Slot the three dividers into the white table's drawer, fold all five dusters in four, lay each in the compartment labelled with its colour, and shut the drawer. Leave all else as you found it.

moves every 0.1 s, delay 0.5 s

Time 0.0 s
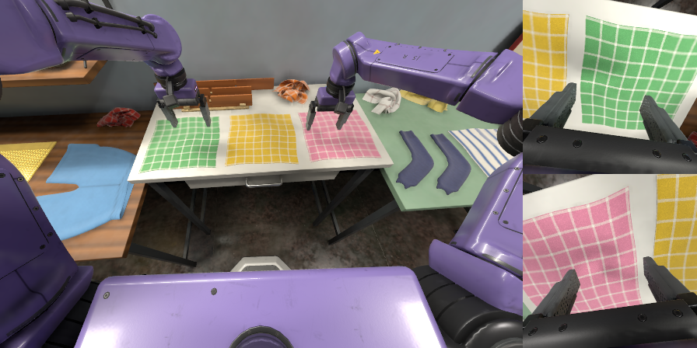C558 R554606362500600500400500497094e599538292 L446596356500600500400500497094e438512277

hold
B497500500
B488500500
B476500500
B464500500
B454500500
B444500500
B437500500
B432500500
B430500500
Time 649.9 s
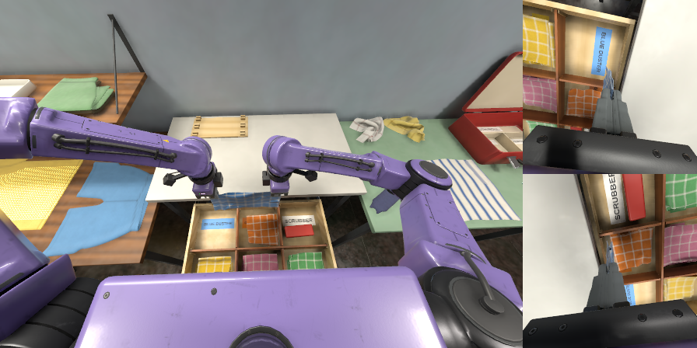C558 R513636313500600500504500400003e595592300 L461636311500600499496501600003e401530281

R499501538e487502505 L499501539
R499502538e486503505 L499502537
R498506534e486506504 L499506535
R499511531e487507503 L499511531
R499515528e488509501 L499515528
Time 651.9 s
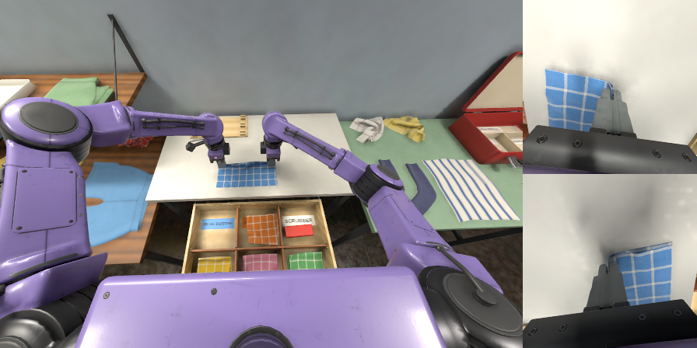C558 R512653357500600500504500400003e577601303 L460653355500600499496501600003e415552301

R500500500
hold
hold
hold
R500500503500500500514 L500500503500500500515
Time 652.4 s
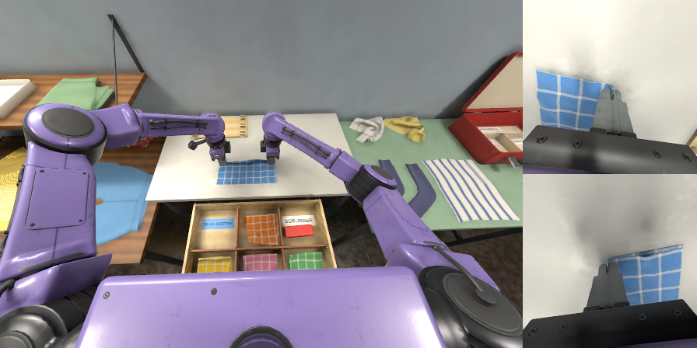C558 R512656361500600500504500400003e573602304 L460656360500600500496500600003e417556303

R500500506500500500524 L500500506500500500524
R499500509 L500500508
R499500510500500500513 L500500510500500500513
R499500509 L500500510
R500498508 L499498509
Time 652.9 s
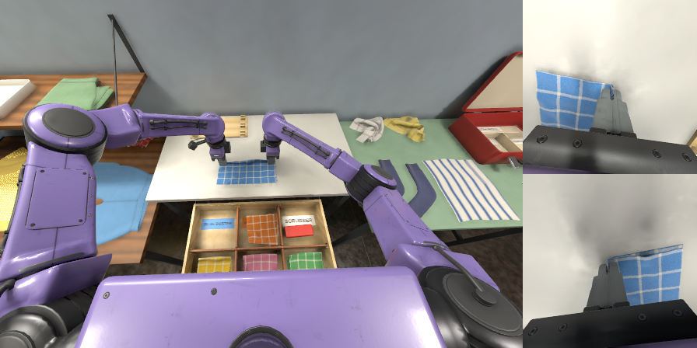C558 R512656361500600500504500400006e573602304 L460656360500600500496500600003e417556303

R500492506 L500493506e499502500
R500486504 L500486504
R500480502e500494503 L500480501
R500479500 L499478500
R500484500 L500483500
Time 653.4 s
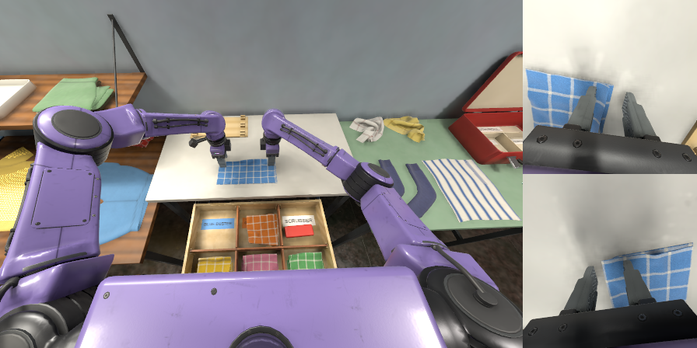C558 R512656364500600500504500400040e571601305 L460656363500600500496500600040e419558304

R500490500
hold
hold
hold
hold
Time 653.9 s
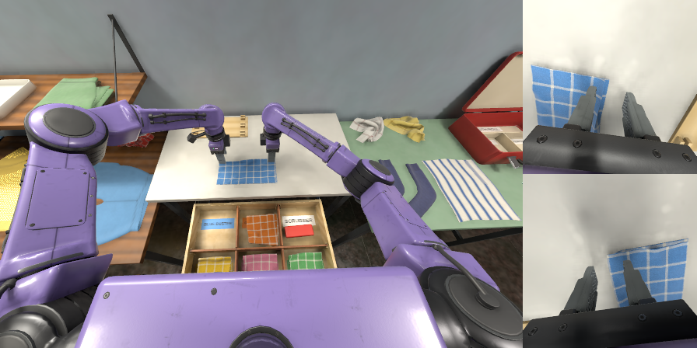C558 R512650366500600500504500400040e570598306 L459650364500600500496500600040e418556303

R499497491500507500500 L502497503500507499500
R497495483500514501500 L504494507500513499500
R495493477500519501500e515502497 L506492510500519498500
R494492475500521502500e515502497 L508492511500521499500
R493491475500522502500e514501497 L510492510500522498500
R492491475500522502503e512499498 L510491510500523498500
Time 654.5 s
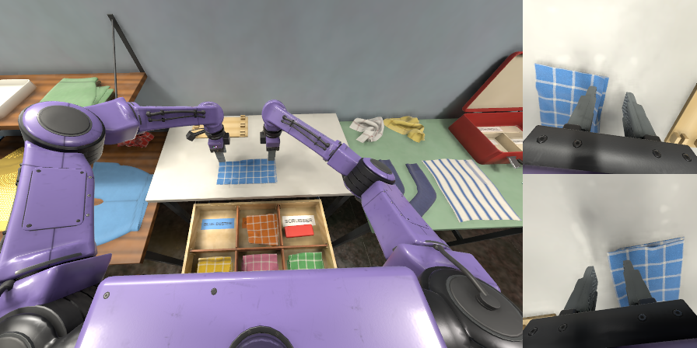C558 R511649366500600500504500400040e571598306 L460649364500600500496500600040e418555303

R491491476500523502500e510498499 L511491509500523498500
R489492477500522502500e507497500 L511492508500523498500
R489493479500522501500e506497500 L513493507500522499500
R488495479500522501500e504497500 L514494506500522498503
R487497480500522502500e501497501 L514497505499522499500
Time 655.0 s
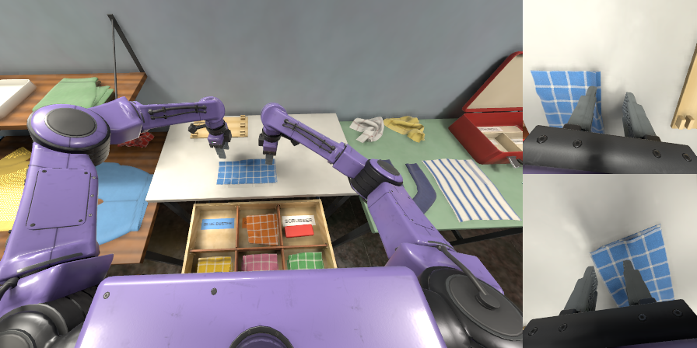C558 R509646357498600501479501402040e577598305 L462646368502600499521500598040e419558304

R487498481500523502500e501498500 L514498504499522498500
R487499483501523502500 L515499503499522499500
R487499484501522501500 L516500502499522499500
R486499485501522501500 L516500500499522499500
R485500486501522501500e495498502 L516500499499522499500
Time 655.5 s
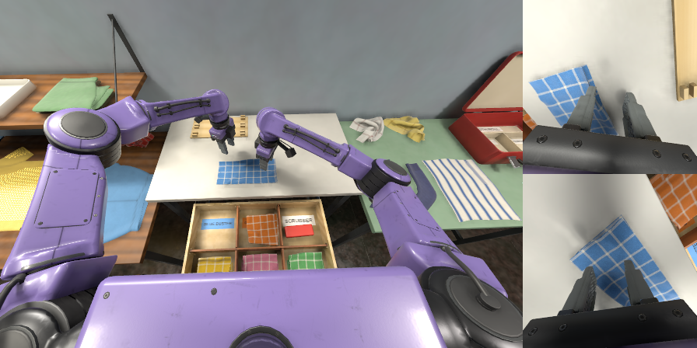C558 R505643349497600503451501413043e579597305 L467643371504600498550500587043e423561305

R485500487501522501500e494499502 L515500498499522498500
R485500488501522501500e493499502 L516499497499523499500
R486500489501522501500e492497503 L516499496499523499500
R486499491502522501500e491496503 L516500495499522499500
R486500492502522501500e490496503 L516500494498522499500
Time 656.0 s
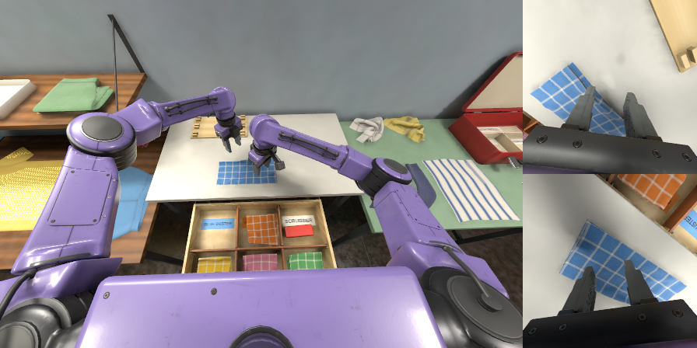C558 R500643342496600505427500432043e578596305 L473643372504600495573500568043e428564307

R486499493502522501503e489496503 L515500493498522499500
R486499493501522501500 L515500491498522499500
R487500494501523501500 L515500491499522499500
R487500495502523501500 L514500490499522500500
R489500497502521500500e488495503 L513500490499521500500
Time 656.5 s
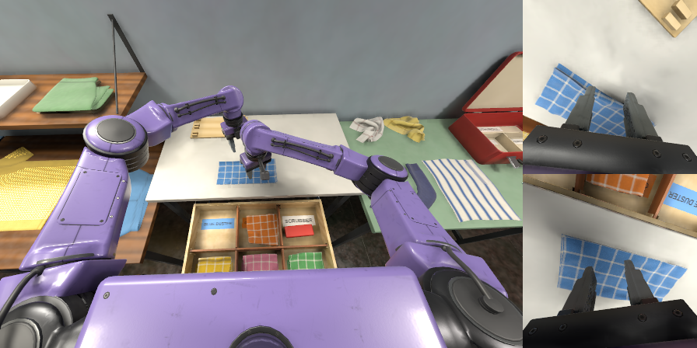C558 R495643338497600508410501457043e575595306 L479643370504600492590500543043e432567307

R492499498502515500500 L510499492499516500500
hold
R498500499500504500500
hold
hold
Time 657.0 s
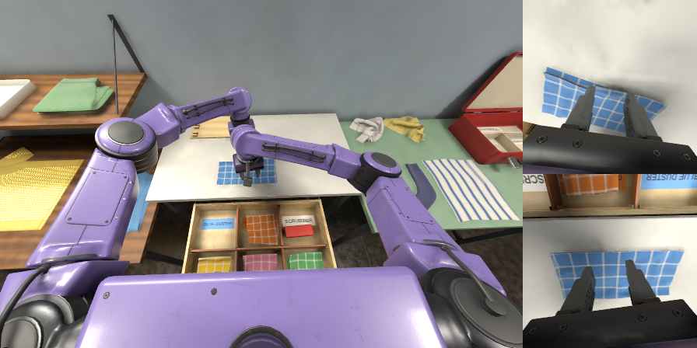C558 R489643336498599511401500486046e571592308 L485643367502599489599500515043e436568308

hold
R500510504 L500510495
R500520508 L500520491499500500500e495511500
R500529512501500500500 L500530487
R499531512 L500532487
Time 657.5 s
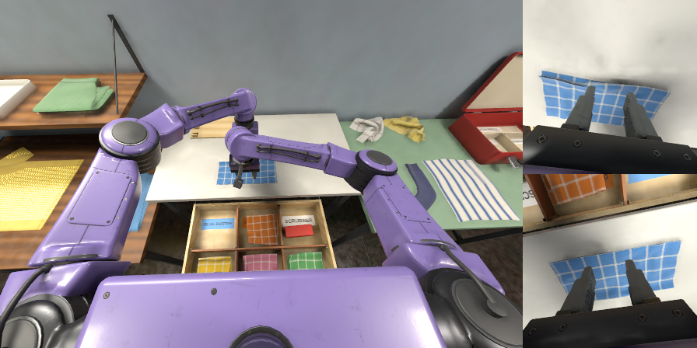C558 R488643335500599512400500497046e569592308 L487643365501599488600500504043e436568308

R499525510e496514495 L500526490
R499518505 L500518494
R500511502 L500511497
R500509500 L500508499
R500508500 L500508500
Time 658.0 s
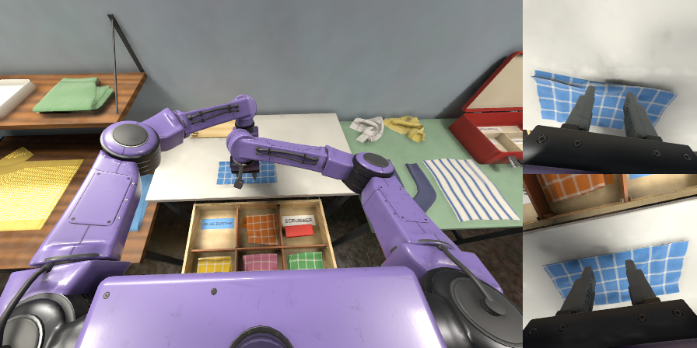C558 R487650338500599512400501497046e568595307 L487650362500599487600500504043e435571308

R500507500 L500507500
R500505500 L500506500
R500503500500500500497
hold
R500502500500500500495 L500501500500500500494
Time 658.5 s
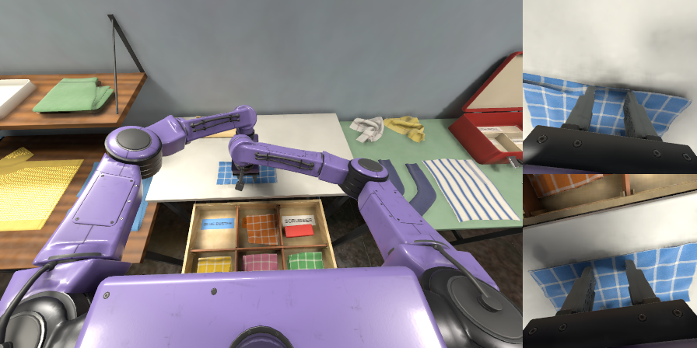C558 R487656340500599513400500497046e567598306 L487655361501599487600500504043e435573308

hold
R500502500500500500497
hold
hold
hold
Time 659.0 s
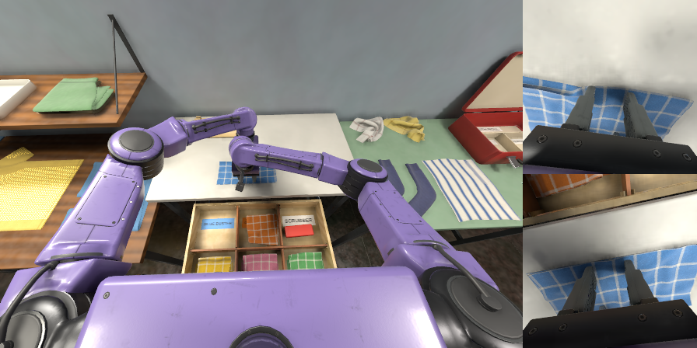C558 R487657340500599513400500497038e567599306 L487657361501599487600500504041e435574308

hold
hold
R500502500500500500503
hold
R500502500500500500497
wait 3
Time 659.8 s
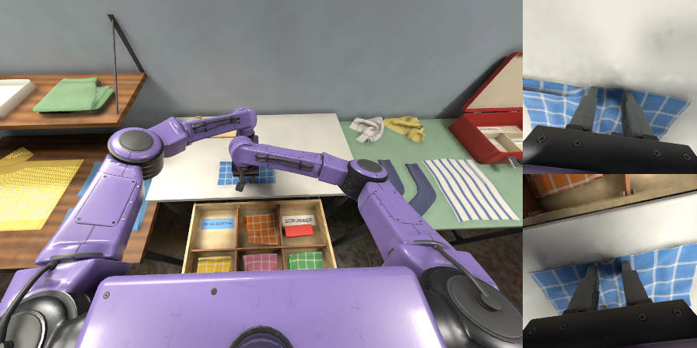C558 R487656340500599513400500497037e567599306 L487657361501599487600500504037e435574308

hold
hold
R501502500500500500503
hold
hold
R500502500500500500497
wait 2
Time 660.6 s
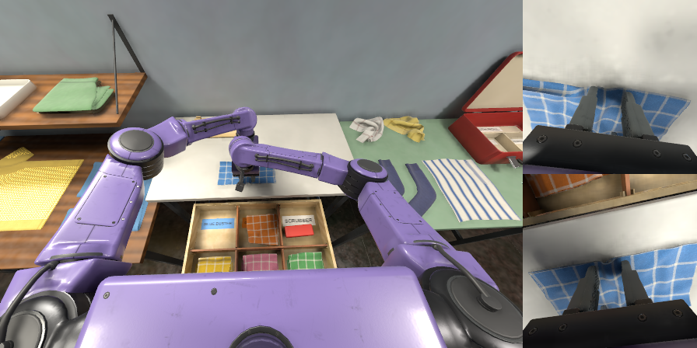C558 R487656340500599513400500497035e567599306 L487657361501599487600500504037e435574308

R501502500500500500496
hold
R501502500500500500503
hold
hold
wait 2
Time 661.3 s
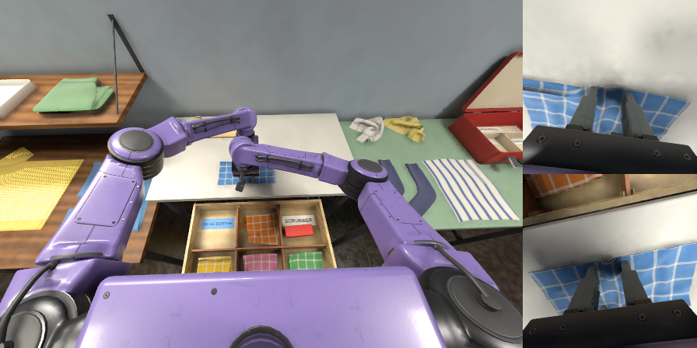C558 R487656340499599513400500497034e567599306 L487657361501599487600500504037e435574308

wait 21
R500502500500500499492 L500501500500500500492
hold
hold
L500501500499500500497
hold
hold
hold
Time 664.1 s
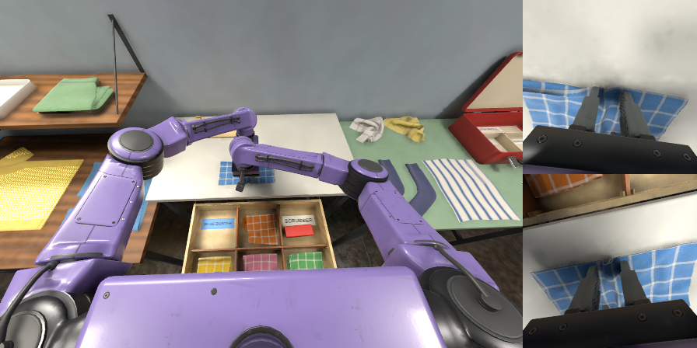C558 R487656340499599513400500497029e567599306 L487657361501599487600500504029e435574308

hold
R500502500500499500492 L500501500500500500494
hold
hold
hold
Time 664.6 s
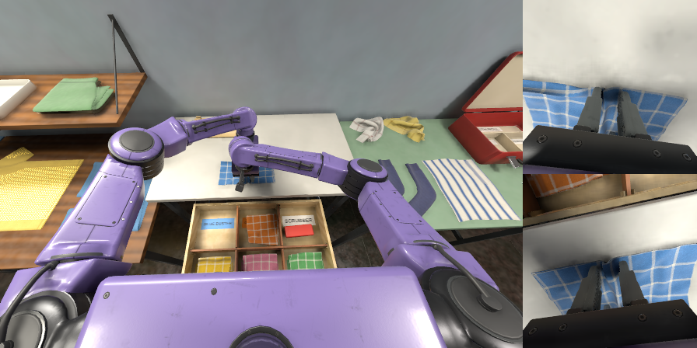C558 R487656340500599513400500497029e567598306 L487657361501599487600500504026e435574308

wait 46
R501502500500500500492 L500501500500500500492
hold
R500502500500500500497
hold
R500502500499500500495 L499501501500500500494
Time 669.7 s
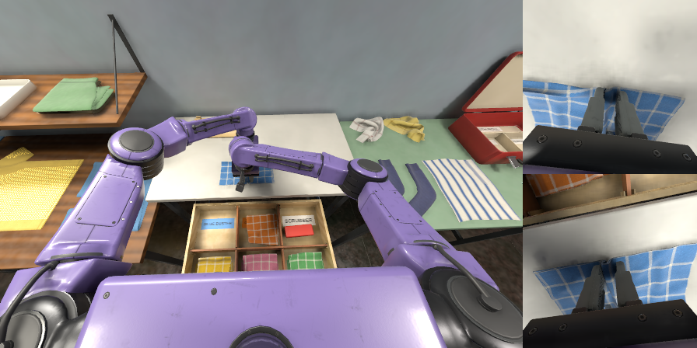C558 R487656340500599513400500496021e567598306 L487657361501599487600500504020e435574308

R500502500499500500495 L499501501500500500494
hold
hold
hold
hold
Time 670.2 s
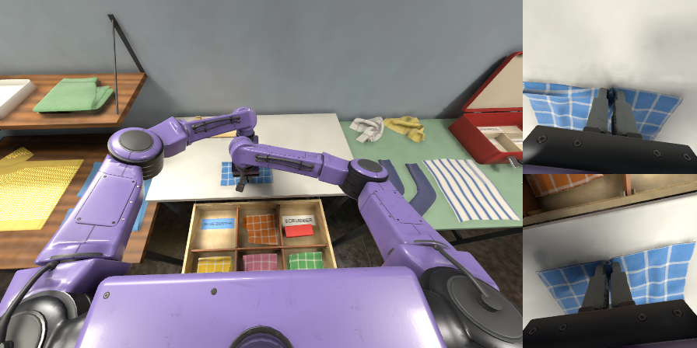C558 R487656340500599514400500496008e567598306 L487657361501599487600500504004e435574308

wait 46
R501491500e501498501 L500490500
R501480500e502493503 L500479500
R500469501e502487505 L500468501
R500463500e502483506 L500463500
R500463499e501481506 L500462500
R500463499e501480506 L500463499
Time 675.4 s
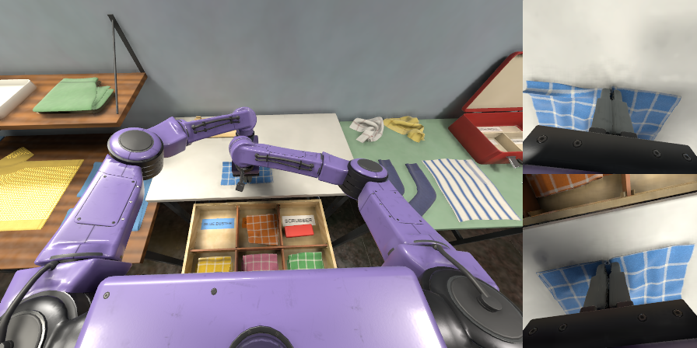C558 R487656340499599513400500496008e567598306 L486656361501599487600500504004e435574308

R500464500e499479506 L500463500
R500463500e500480505 L500464500
R500463500e500479505 L500463500
R500465500e501480504 L500465500
R500474500e500485503 L500474500
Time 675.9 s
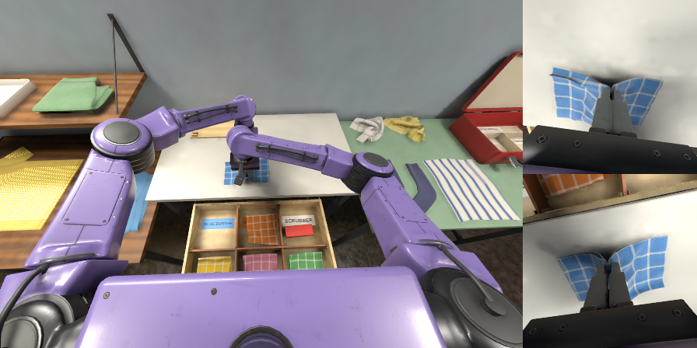C558 R487643340499599513400500496008e568592308 L487643361501599487600499504004e432566308

hold
hold
hold
L500499500
hold
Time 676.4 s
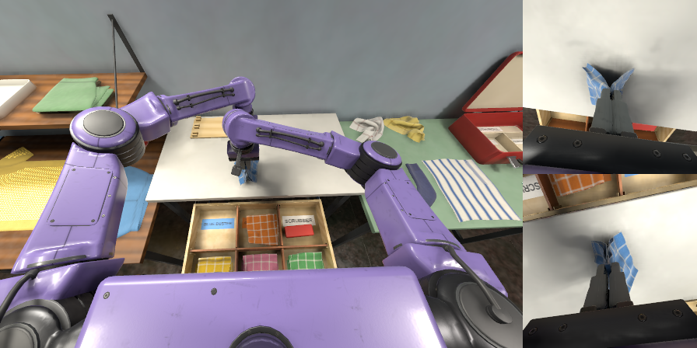C558 R487631340499599513400500496008e568586310 L487631361501599487600499504004e431561307

hold
hold
hold
hold
hold
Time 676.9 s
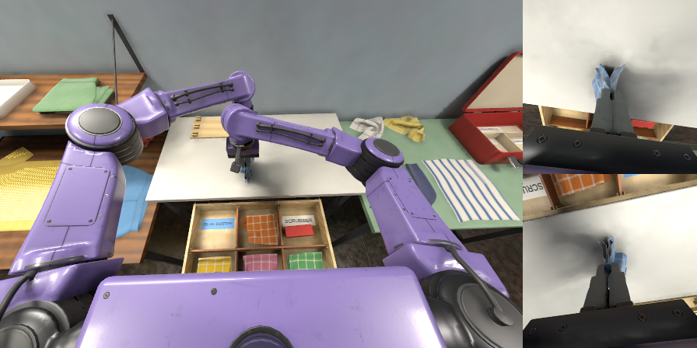C558 R487628340499599513400500496008e568584310 L487628361501599487600500504004e431559306

hold
hold
hold
R498499501500494500500 L493499501500493501500
R495497503500487500500 L485498502500487501500
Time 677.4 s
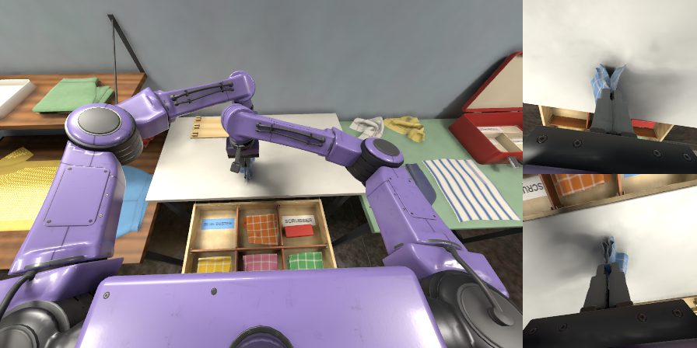C558 R487628340500599513400500496008e568584310 L487628361501599487600500504004e431559306

R492496505500481500500 L478497503500481500500
R491496505500478500500e493507499 L475496502500479500500
R490496506501478500500e492508499 L474496502500477500500
R491496506501478500500e492508499 L475496502500477500500
R491497507501478500500e491507499 L476496501500477500500
R491496508500478500500e491505499 L476497501499478500500
R490497508500477500500e490505499 L476497501500478500500
R490498508500477500500e489505499 L476498500499478500500
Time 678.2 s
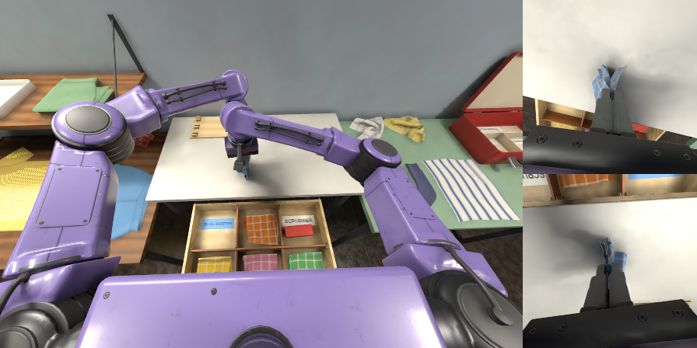C558 R485628341498599512402500480008e566584310 L481628362502599487598500520004e427557306

R490499509500477500500e489506498 L476498500500478500500
R490500509500478500500 L476499499500478500500e479496491
R490499510500478500500 L477500498500478500500e479497491
R489500510500478500500 L477500498500478500500
R488500510500478500500 L477499498500477500500
